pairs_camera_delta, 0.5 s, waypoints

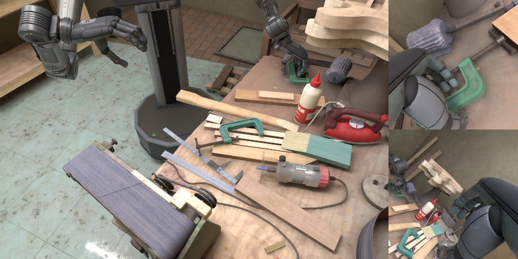R -181 -224 761, 62 53 58, 76 -58 -29, 63, tips 18 15 148, 25 96 149, 5 96 149, -15 97 145, -33 98 130. L 476 -277 1253, 7 66 75, -98 -9 16, 50, tips 18 -21 148, 25 -89 149, 5 -90 149, -15 -91 145, -33 -91 130. Camera 1495, -7 -66 -75

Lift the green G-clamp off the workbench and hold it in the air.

R: position x=+30 y=+25 z=+1 rotation rx=-5.6 ry=-0.5 rz=-2.4 grip=-1 thumb thumb_x=+0 thumb_y=+0 thumb_z=+0 index index_x=+0 index_y=+0 index_z=+0 middle middle_x=+0 middle_y=+0 middle_z=+0 ring ring_x=+0 ring_y=+0 ring_z=+0 | L: position x=+1 y=+9 z=+10 rotation rx=-0.1 ry=+0.1 rz=-0.1 grip=-16 thumb thumb_x=+0 thumb_y=-7 thumb_z=+0 index index_x=+0 index_y=+12 index_z=+0 middle middle_x=+0 middle_y=+8 middle_z=+0 ring ring_x=+0 ring_y=+10 ring_z=+0 little little_x=+0 little_y=+11 little_z=+0
